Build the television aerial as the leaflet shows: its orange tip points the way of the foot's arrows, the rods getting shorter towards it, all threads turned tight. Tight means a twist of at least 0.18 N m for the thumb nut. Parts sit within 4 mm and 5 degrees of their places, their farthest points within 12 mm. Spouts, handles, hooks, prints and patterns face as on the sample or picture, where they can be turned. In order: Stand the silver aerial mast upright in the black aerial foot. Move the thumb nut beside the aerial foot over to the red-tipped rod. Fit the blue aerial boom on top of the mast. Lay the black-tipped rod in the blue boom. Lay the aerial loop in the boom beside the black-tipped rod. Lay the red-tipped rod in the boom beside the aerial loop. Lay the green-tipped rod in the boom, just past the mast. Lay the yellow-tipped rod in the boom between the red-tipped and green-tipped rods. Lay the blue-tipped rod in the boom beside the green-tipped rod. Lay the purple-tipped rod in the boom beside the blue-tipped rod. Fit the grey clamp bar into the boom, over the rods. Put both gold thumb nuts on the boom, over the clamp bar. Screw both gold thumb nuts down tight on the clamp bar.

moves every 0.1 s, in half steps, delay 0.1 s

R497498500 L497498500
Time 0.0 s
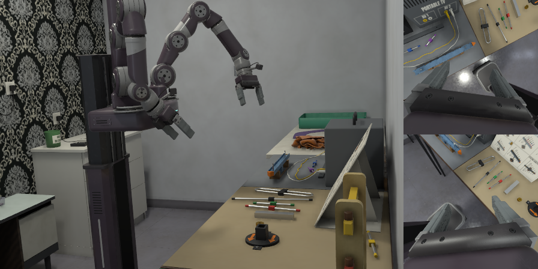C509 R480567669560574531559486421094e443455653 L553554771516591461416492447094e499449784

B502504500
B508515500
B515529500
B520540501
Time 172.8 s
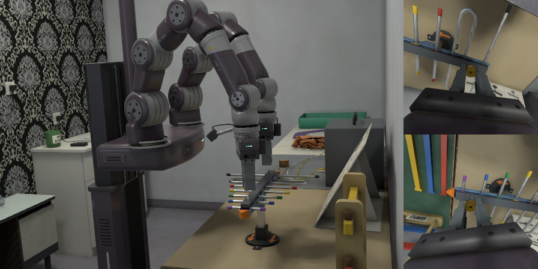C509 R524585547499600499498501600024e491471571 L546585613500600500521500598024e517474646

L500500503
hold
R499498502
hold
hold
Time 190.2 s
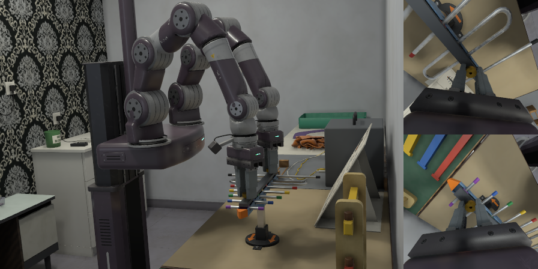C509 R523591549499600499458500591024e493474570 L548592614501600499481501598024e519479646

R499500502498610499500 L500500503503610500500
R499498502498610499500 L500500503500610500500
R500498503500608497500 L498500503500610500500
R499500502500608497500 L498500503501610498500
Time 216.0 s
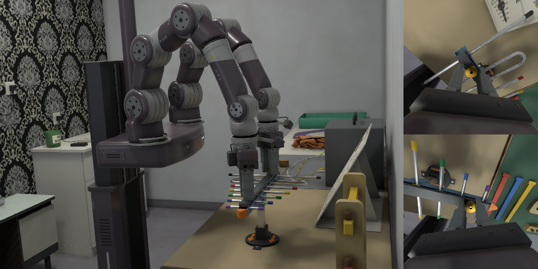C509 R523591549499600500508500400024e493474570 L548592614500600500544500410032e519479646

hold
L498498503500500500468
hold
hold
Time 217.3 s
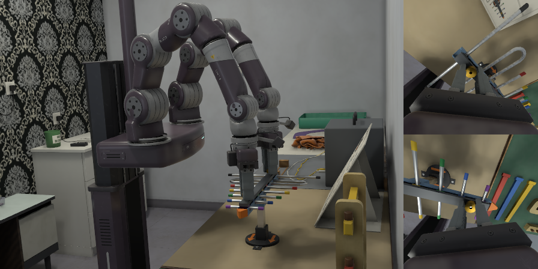C509 R523591549499600499508499400024e493474570 L548592614501600499532499405025e519479646

R499498502500516500500 L499498502500500500500
R499498502500528500500 L499498502500496500500
R499498502500526500500
R499498502498518499500
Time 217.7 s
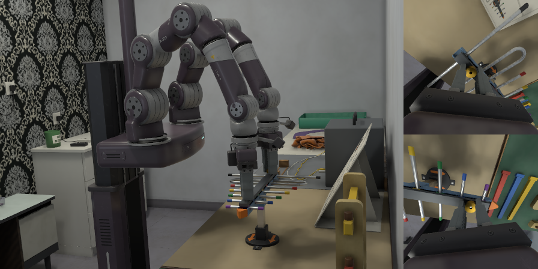C509 R523591549499600500497500400025e493474570 L548592614500600500533499406025e519479646

hold
hold
hold
R499498502500502500511 L498498503500498500512
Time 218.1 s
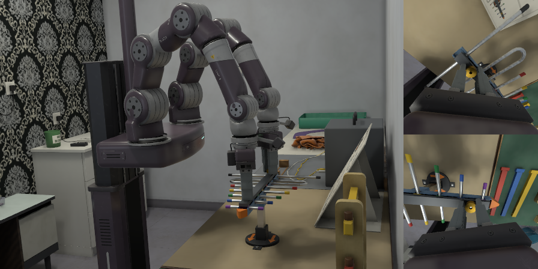C509 R523591549499600499492499400025e493474570 L548592614501600500533499406024e519479646

hold
hold
hold
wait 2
R499492502 L499494502
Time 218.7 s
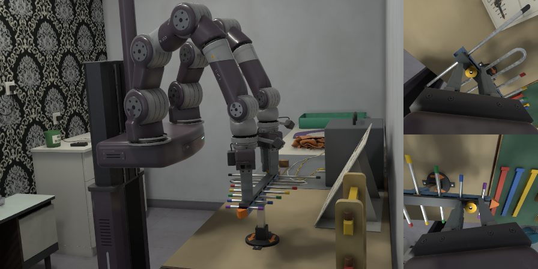C509 R523591549499600499491499400036e493474570 L548592614500600500534499406036e519479646

R498484503 L499486502
R496472502 L499474504
R496464499500498500500 L499464509500498500500
R490458493500494500500 L497458518500494500500
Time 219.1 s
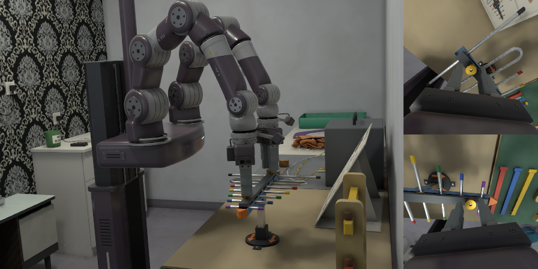C509 R523586548500600499491499400036e490471572 L548587614501600500535499406036e517476648

R479456485500490500500 L499458529500490500500
R468460473500482500500 L502464546500482500500
R456466462499476502500 L502470563502476501500
R447472453499470502500 L503478576502472501500
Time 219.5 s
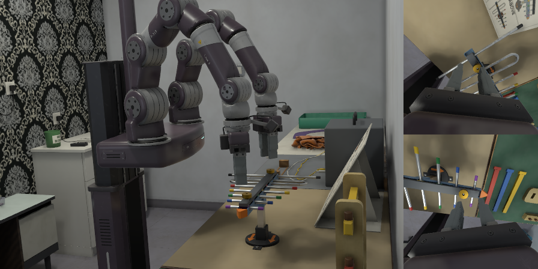C509 R516578542500600499504499400036e483467572 L548580623500600499546499411036e515470656

R442476447499468502500 L505482584500468500500
R439478445499468502500 L505484587500466500500
R441480449499468502500 L506486582502466501500
R451482456499472502500 L504488571502472501500
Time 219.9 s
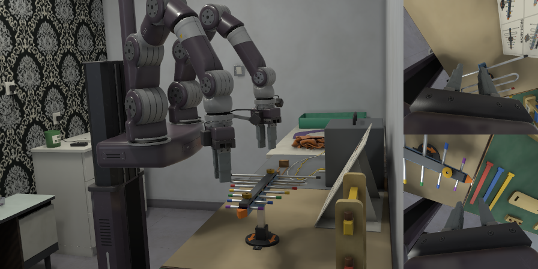C509 R504573530500600500528500404036e476465569 L549576641500600499566499425036e513465666

R459486464500478503500 L501490557503478500500
R473490476499486502500 L502494538503486500500
R485494487499492502500 L501496523502492501500
R493496495499496502500 L499498512500496500500
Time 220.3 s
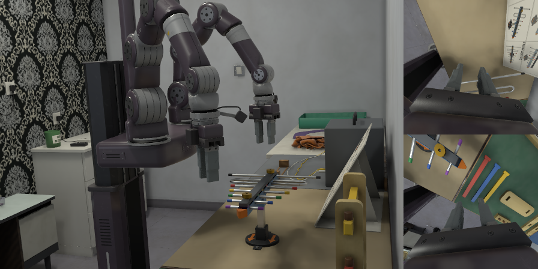C509 R498571524500600500539500408036e474464567 L550575649500600499575500433036e511463671

R496498499499498502500
hold
hold
hold
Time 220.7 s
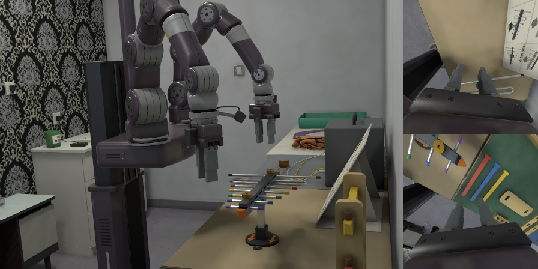C509 R498571524499600499540500408036e473464567 L550575650500600499575500434036e511463671

hold
hold
hold
hold
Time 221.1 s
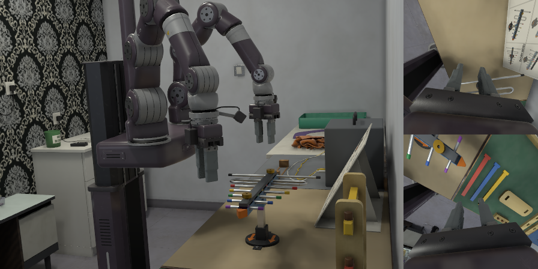C509 R498571524499600499540500408036e474464567 L550575650500600500575500434036e511463671

hold
hold
hold
hold
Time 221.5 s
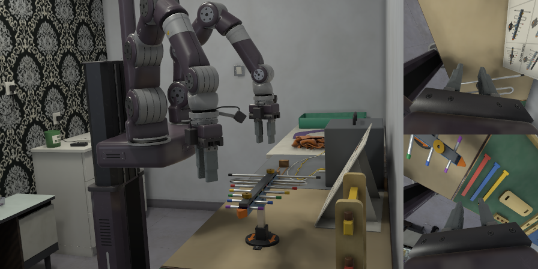C509 R498571524499600499540500408036e474464567 L550575650500600500575500434036e511463671

done
